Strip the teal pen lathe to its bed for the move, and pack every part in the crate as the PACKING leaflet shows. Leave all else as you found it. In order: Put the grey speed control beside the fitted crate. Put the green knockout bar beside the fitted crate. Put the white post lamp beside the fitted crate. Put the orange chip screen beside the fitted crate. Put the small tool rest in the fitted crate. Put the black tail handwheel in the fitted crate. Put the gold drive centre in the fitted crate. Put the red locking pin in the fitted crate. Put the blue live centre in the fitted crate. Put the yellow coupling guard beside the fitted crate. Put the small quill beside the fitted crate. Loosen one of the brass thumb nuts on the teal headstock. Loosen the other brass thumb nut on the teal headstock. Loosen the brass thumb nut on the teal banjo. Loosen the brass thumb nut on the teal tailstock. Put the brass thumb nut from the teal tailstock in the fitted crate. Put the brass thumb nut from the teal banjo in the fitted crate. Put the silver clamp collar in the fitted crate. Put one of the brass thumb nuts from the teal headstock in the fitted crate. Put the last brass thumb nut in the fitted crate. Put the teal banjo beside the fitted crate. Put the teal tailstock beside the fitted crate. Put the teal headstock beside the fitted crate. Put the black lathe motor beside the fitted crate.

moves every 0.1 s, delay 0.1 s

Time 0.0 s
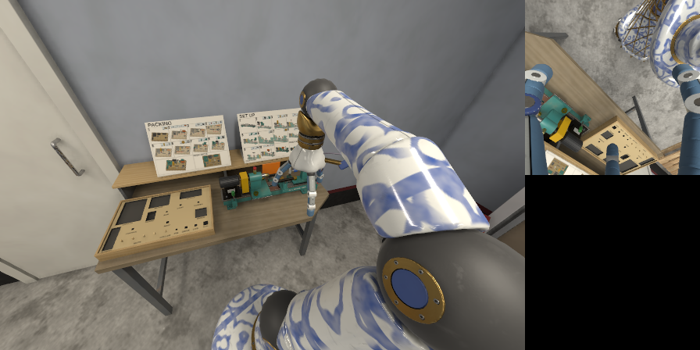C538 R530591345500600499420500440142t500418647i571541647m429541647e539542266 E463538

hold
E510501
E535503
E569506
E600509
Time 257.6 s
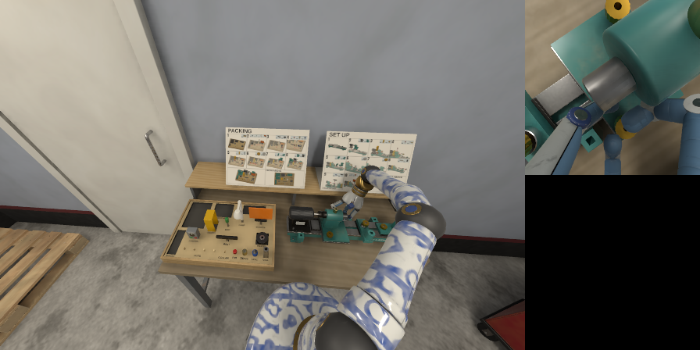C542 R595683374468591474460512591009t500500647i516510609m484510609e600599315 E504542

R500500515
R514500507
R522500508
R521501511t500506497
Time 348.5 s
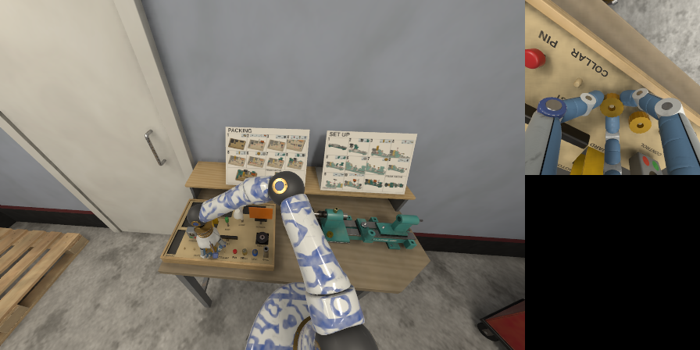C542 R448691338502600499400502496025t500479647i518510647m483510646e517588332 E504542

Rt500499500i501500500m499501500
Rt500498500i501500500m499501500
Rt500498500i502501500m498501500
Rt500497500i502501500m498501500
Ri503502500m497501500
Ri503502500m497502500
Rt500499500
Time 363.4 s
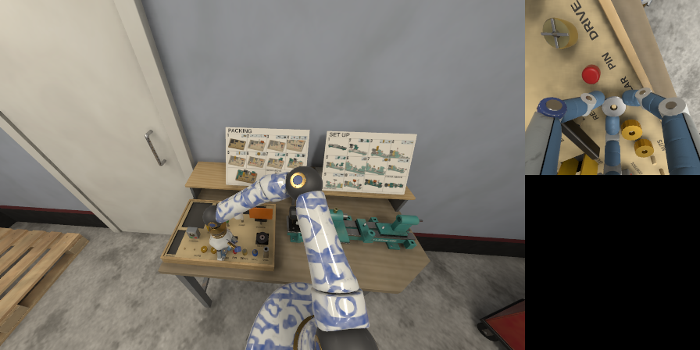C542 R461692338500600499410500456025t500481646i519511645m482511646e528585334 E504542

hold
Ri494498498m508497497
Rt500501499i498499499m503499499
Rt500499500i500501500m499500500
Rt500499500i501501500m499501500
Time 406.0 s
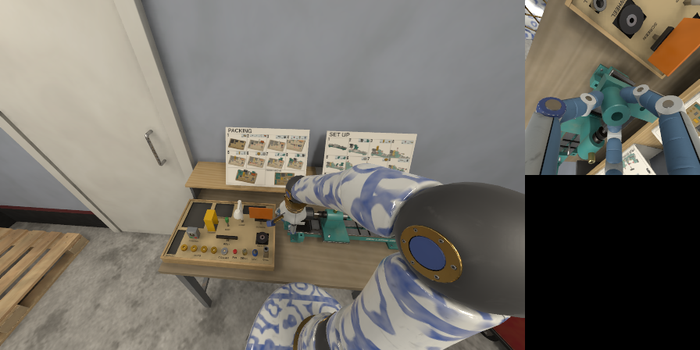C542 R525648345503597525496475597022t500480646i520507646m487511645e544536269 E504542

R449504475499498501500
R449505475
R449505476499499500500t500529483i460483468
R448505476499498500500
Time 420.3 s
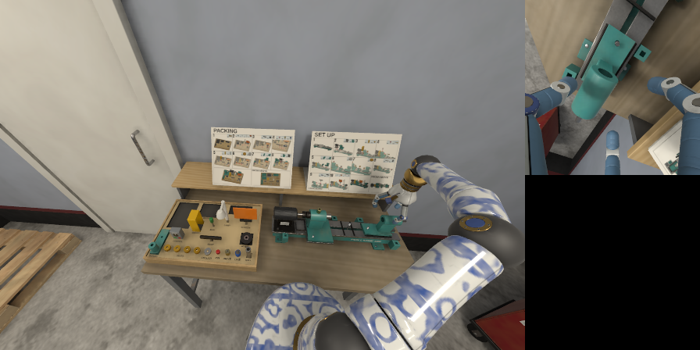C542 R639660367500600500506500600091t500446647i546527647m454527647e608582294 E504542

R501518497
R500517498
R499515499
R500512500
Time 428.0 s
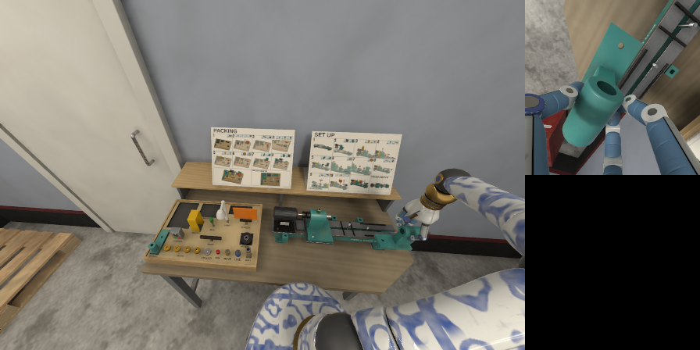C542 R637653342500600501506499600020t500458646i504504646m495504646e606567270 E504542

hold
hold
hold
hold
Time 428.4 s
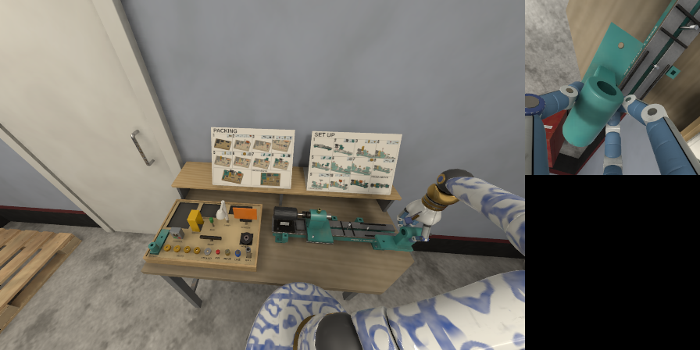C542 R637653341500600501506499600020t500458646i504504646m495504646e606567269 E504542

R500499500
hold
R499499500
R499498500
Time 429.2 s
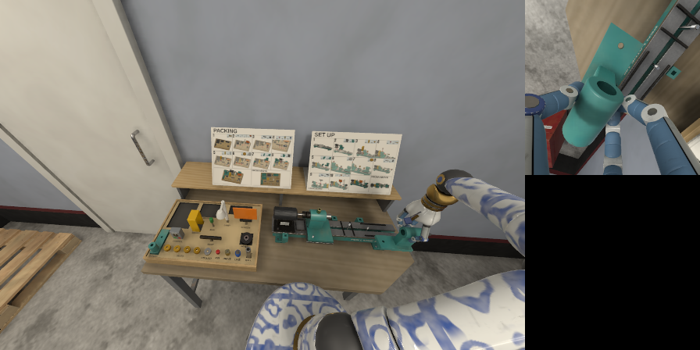C542 R637653341500600501506499600020t500458646i504504646m495504646e606567269 E504542

B500517500
B500527500
B499536499
B499542499
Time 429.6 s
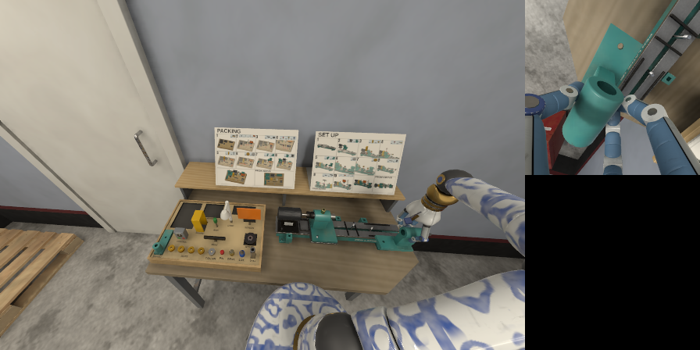C542 R637653341499600501506499600020t500458646i504504646m495504646e605567269 E504542

B499548499
B499552500
B499556499
B499557499
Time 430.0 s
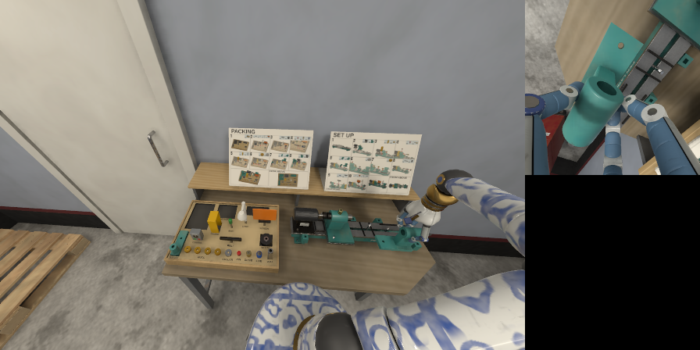C542 R637653341500600501506499600020t500458646i504504646m495504646e606567269 E504542

B499556499
B499554500
B500551500
B500546499
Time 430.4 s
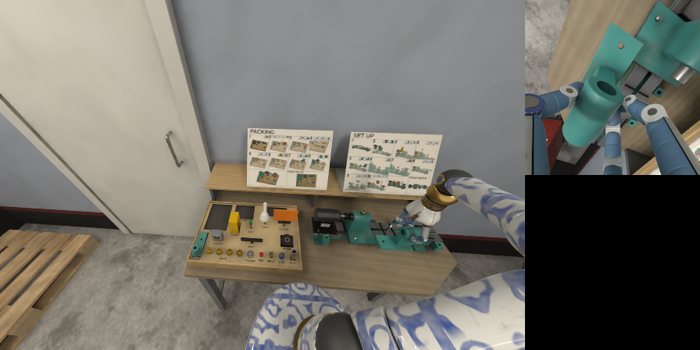C542 R637653341500600501506499600020t500458646i504504646m495504646e606567269 E504542

B499539499
B499532499
B500524500
B500515500
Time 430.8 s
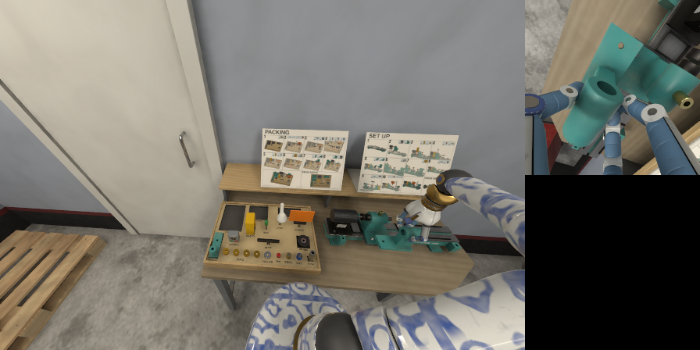C542 R637653341500600501506499600020t500458646i504504646m495504646e605567270 E504542

hold
hold
hold
hold
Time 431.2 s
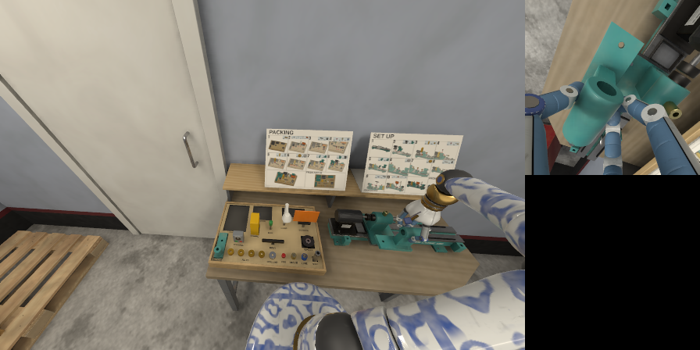C542 R637653341500600501506499600020t500458646i504504646m495504646e606567269 E504542

hold
hold
hold
hold
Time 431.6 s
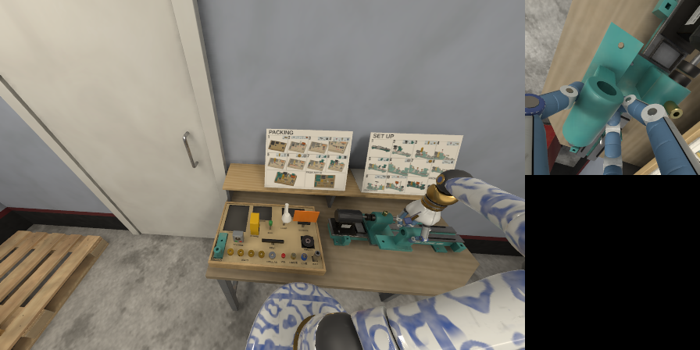C542 R637653341500600501506499600020t500458646i504504646m495504646e606567269 E504542

hold
hold
hold
hold
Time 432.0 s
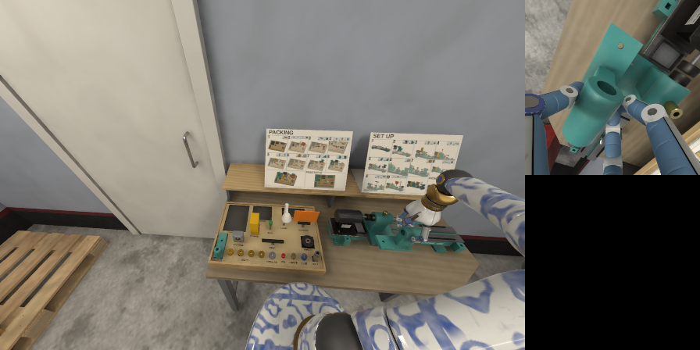C542 R637653341500600501506499600020t500458646i504504646m495504646e606567269 E504542

R499486500
R496473502
R489460506
R480456511
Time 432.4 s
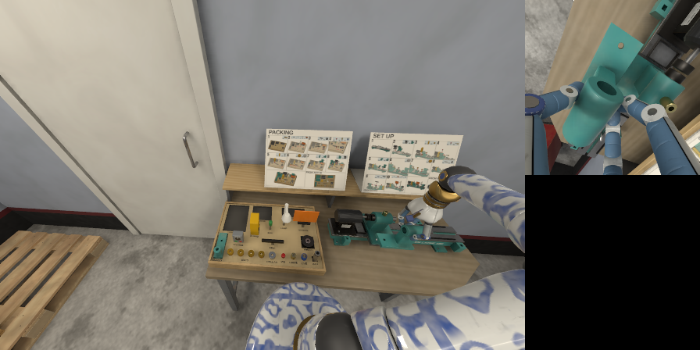C542 R637648342500600501506499600020t500458646i504504646m495504646e604565269 E504542

R468462519e484485509
R459473524e485489513
R454485528499500499500e486491517
R452492529e487494519
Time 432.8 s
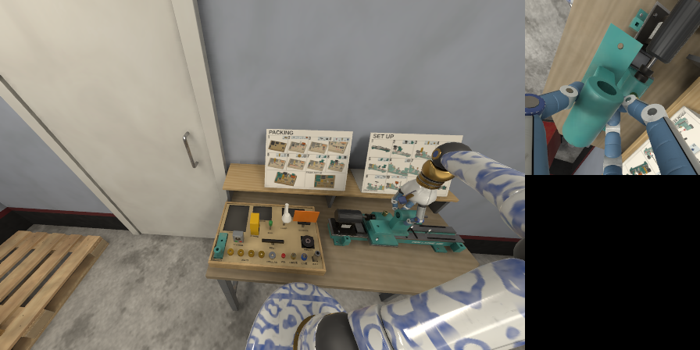C542 R624634349500600501506499600020t500458646i504504646m495504646e597559273 E504542

R452496529e487496521
R452497529
R452497529
R452497529500499500500
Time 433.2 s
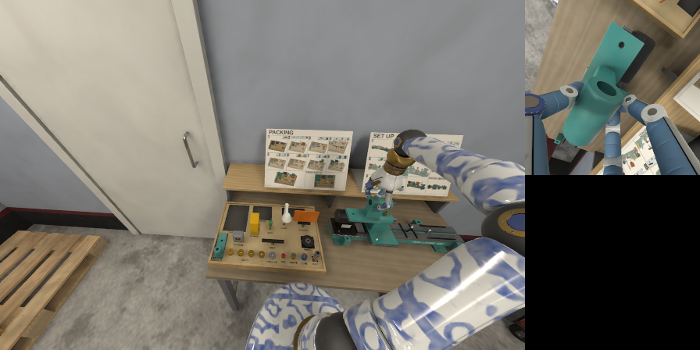C542 R604632361501600500506500600020t500458646i504504646m495504646e592557282 E504542

R452497528
R452496528e488505528
R452496529e488508529
R452497529
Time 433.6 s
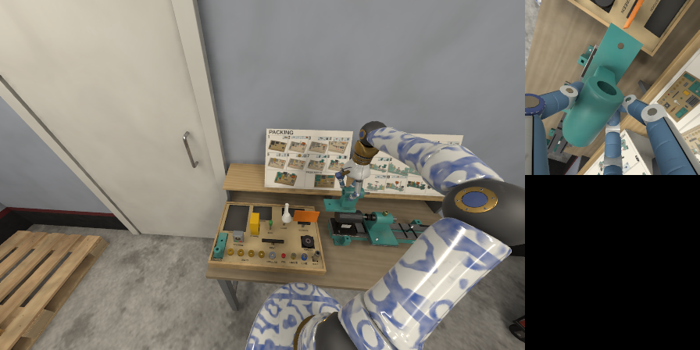C542 R584632374502600500505500600020t500458646i504504646m495504646e586558293 E504542

R452497529
R452499528499500499500
R454505527
R456515526e482518531
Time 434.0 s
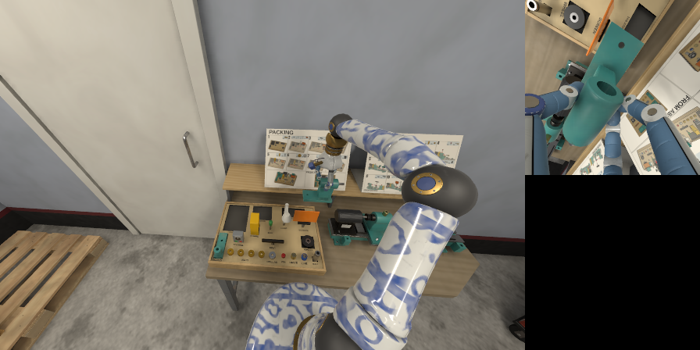C542 R563632386502600499505501600020t500458646i504504646m495504646e578562307 E504542

R464528521e488520527
R473540516e492521522
R485548509e498521517
R494551504
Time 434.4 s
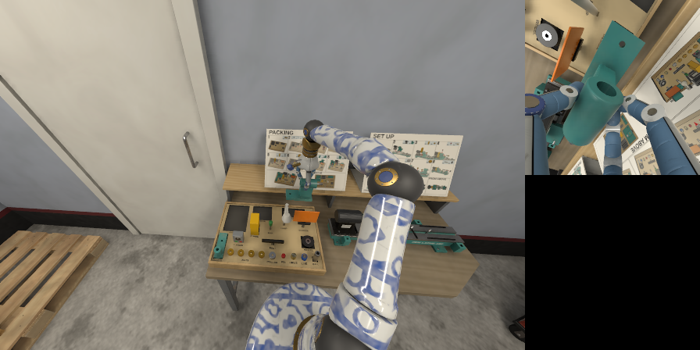C542 R548644395503600499505501600020t500458646i504504646m495504646e571570319 E504542

R499549500
R501543499
R501531499
R501519499
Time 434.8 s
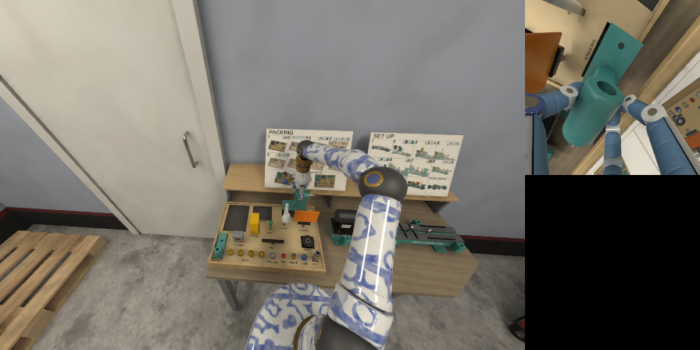C542 R546667396503600499505501600020t500458646i504504646m495504646e572579325 E504542

R501508498
hold
hold
hold
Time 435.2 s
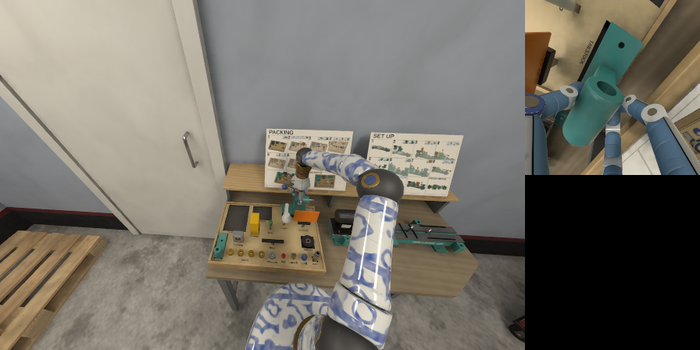C542 R546672396503600499505500600020t500458646i504504646m495504646e572580326 E504542

R500497500
hold
R500498498
R501500495500500500500
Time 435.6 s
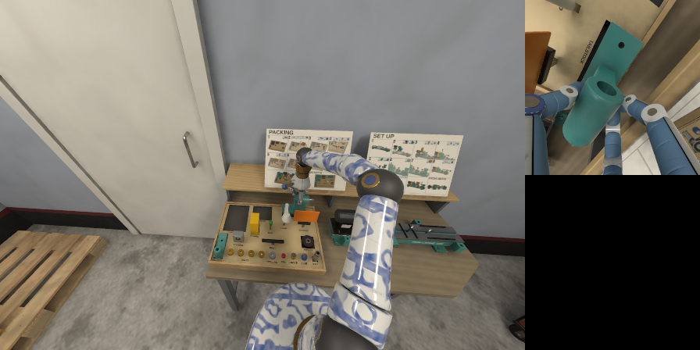C542 R546671396503600499505500600020t500458646i504504646m495504646e572580326 E504542

R502501494
R502502496500500501500
R501502498
hold
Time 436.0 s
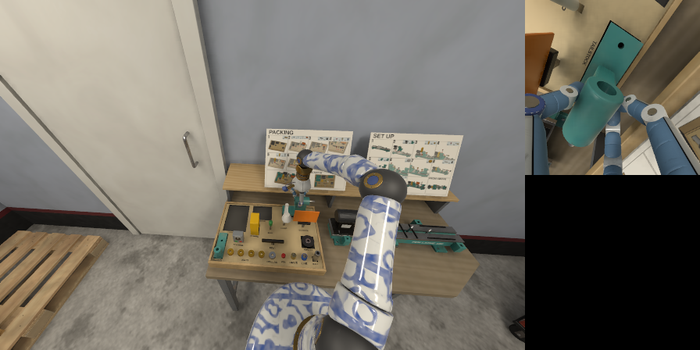C542 R547673395502600500505500600020t500458646i504504646m495504646e574580325 E504542

hold
hold
hold
R500498499
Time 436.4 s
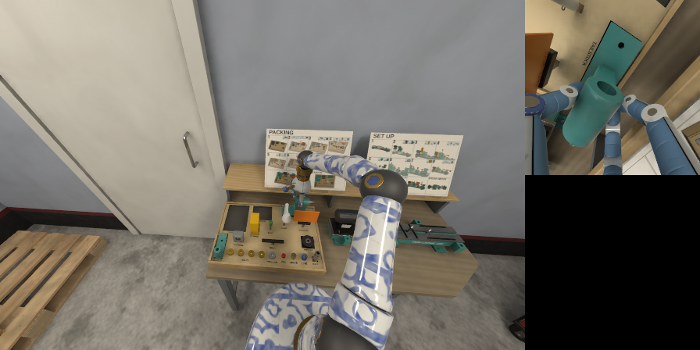C542 R547674395502600500505500600020t500458646i504504646m495504646e574580325 E504542

hold
R500500499
R500502499
R499503499e503504501
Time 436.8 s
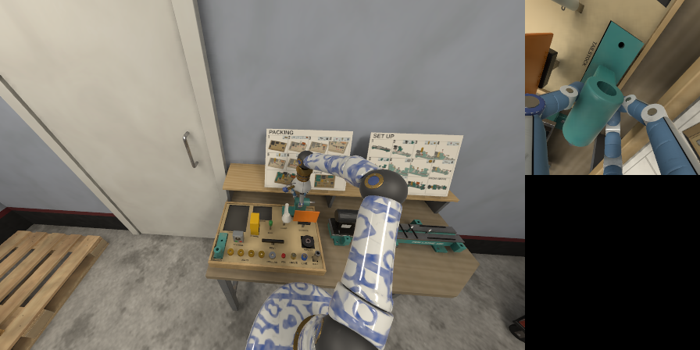C542 R547674395502600500505500600020t500458646i504504646m495504646e574580325 E504542

R500502499
R500501499
R500502500
R500502500
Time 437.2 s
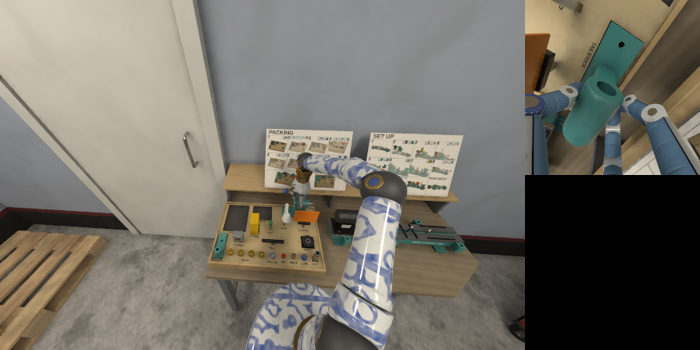C542 R547677394502600500505500600020t500458646i504504646m495504646e575582326 E504542

R500501500
R500499499
hold
hold
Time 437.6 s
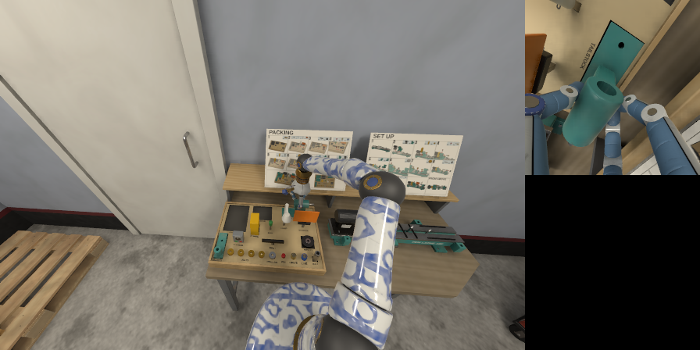C542 R547678395502600500505500600020t500458646i504504646m495504646e575582326 E504542

R500501499500500500500t500531490i469481470m530482471
R500501498t500519496i492494490m508495491
R500500498t500504500i522512500m478512501
R500500498t500498501i533517501m468516501
Rt500496501i536517501m464516501
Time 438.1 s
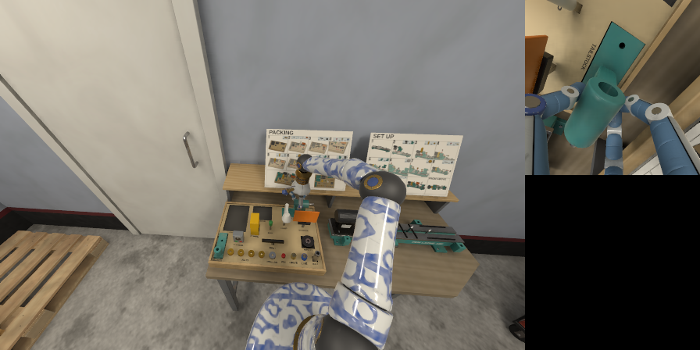C542 R547678394502600500505500600033t500459646i513510645m487510645e575582326 E504542

R500500499i521511500m479510500
R500500498i507504500m493504500
hold
R500500498i498499500m502500500
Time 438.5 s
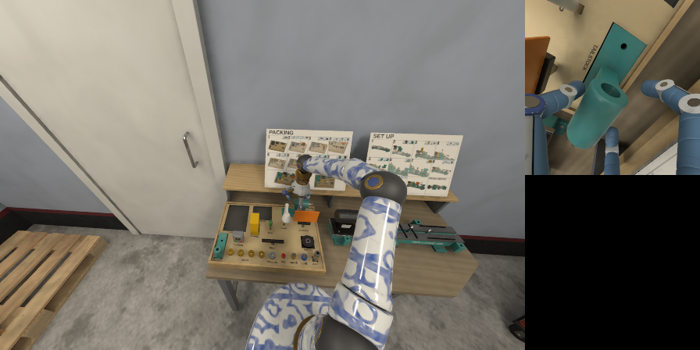C542 R547678393502600500505500600075t500456647i540523646m460522646e575582325 E504542

hold
R500500498
hold
R500499499
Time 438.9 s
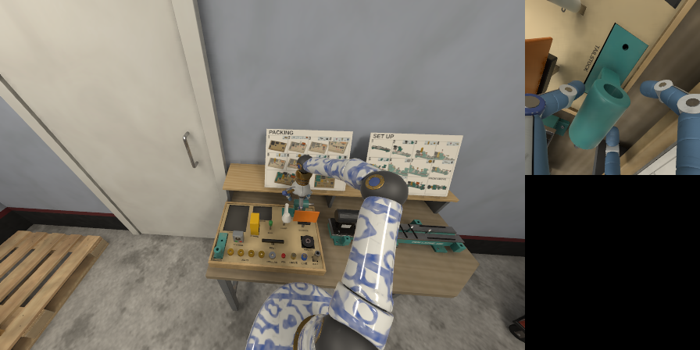C542 R547678393502600500505500600073t500456647i538522646m462522646e575581325 E504542

R500499499
hold
hold
hold
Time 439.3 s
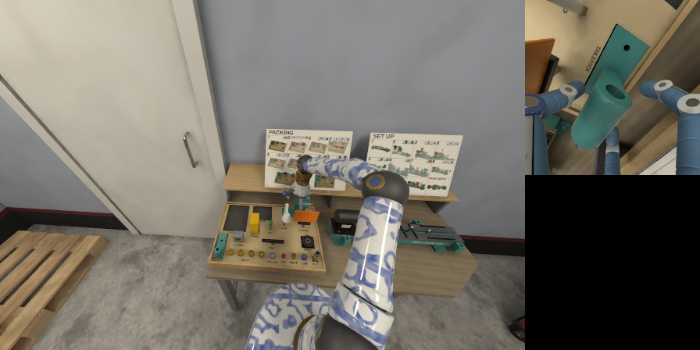C542 R547678392502600500505500600072t500456647i538522646m462522646e575581325 E504542

R500488499
R499474499
R499461499
R502456499500500500500e499482488
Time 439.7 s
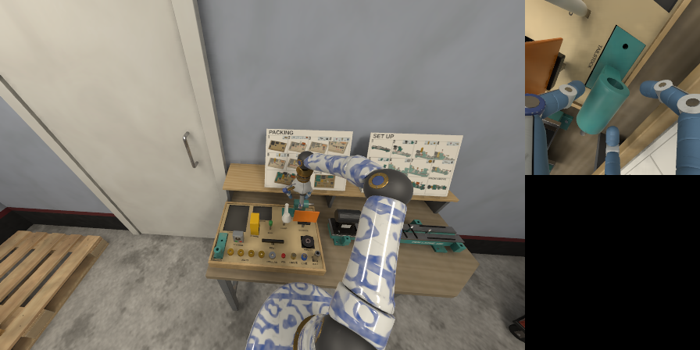C542 R546671392502600500505500600072t500456647i538522646m462522646e575578323 E504542

R516459496e507484484
R532468492t500497499i503501500m497501500e514486480
R545481488t500492499i507504500m493504500e520490478
R552493486t500487500i512507500m488507500e523495478
